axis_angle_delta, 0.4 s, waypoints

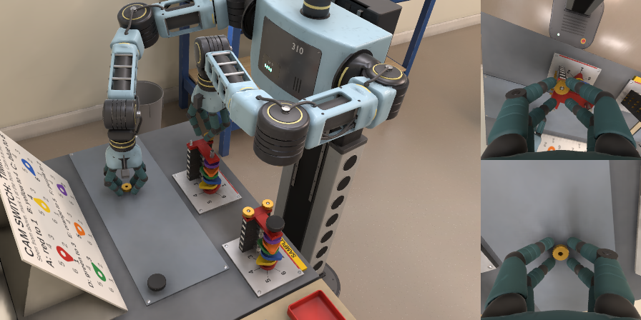R 493 -119 23, 0 0 -100, 91 -40 0, 18, tips 19 -17 131, 19 17 131, -19 17 131, -19 -17 131. L 289 -65 152, 0 0 -100, -22 98 0, 12, tips 19 14 130, 19 -14 131, -19 -14 130, -19 14 130. Camera 853 699 887, -50 -56 -65, -79 60 9

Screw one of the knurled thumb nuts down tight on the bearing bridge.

right position: 0.0 0.0 0.0; gripper: 1.8; thumb: 0.0 0.0 0.0; index: 0.0 0.0 0.0; middle: 0.0 0.0 0.0; ring: 0.0 0.0 0.0
left position: 0.4 -0.8 0.3; rotation: 0.00 0.00 1.00 53.8; gripper: 2.8; thumb: 0.0 0.8 0.1; index: 0.0 -0.7 0.1; middle: 0.0 -0.8 0.1; ring: 0.0 0.8 0.1
